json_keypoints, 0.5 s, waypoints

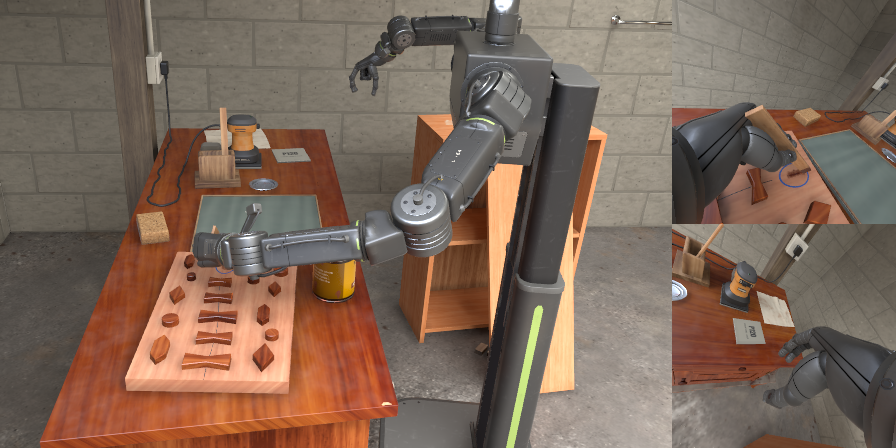R 343 -469 229, 0 0 -100, 90 -44 0, 50, tips 13 8 105, 20 70 105, 6 71 106, -9 34 55, -18 33 50. L 586 308 109, 1 -88 -47, -100 -1 1, 0, tips 12 -30 104, 19 -41 105, 4 -44 105, -9 -36 47, -18 -35 43. Base. Camera 281 1426 720, 6 -90 -44, -100 -9 4
{"right": {"points": [342.8, -469.3, 349.5, 311.9, -453.9, 229.4, 374.7, -484.3, 229.6], "thumb": [12.8, 8.2, 104.7], "index": [20.2, 70.1, 105.2], "middle": [5.5, 70.9, 105.6], "ring": [-8.5, 33.8, 55.2], "little": [-18.2, 32.6, 49.7]}, "left": {"points": [585.2, 414.3, 165.7, 575.9, 308.2, 109.5, 596.0, 308.4, 109.4], "thumb": [11.9, -29.7, 104.2], "index": [19.5, -41.2, 105.2], "middle": [4.2, -43.6, 104.7], "ring": [-8.6, -36.0, 47.2], "little": [-18.3, -35.4, 42.6]}, "base": [0.0, 0.0, 0.000]}

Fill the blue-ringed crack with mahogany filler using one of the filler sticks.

{"right": {"points": [343.0, -469.3, 349.5, 312.1, -453.8, 229.4, 375.0, -484.2, 229.6], "thumb": [12.7, 8.4, 104.7], "index": [20.2, 69.9, 105.2], "middle": [5.5, 71.1, 105.6], "ring": [-8.6, 33.8, 55.2], "little": [-18.0, 32.7, 49.4]}, "left": {"points": [583.5, 457.1, 169.2, 573.1, 351.2, 112.9, 593.1, 351.3, 112.7], "thumb": [13.8, -46.9, 97.9], "index": [17.3, -34.5, 102.3], "middle": [5.1, -36.9, 101.8], "ring": [-8.9, -35.4, 47.1], "little": [-18.0, -35.5, 42.5]}, "base": [0.1, -0.2, 0.000]}
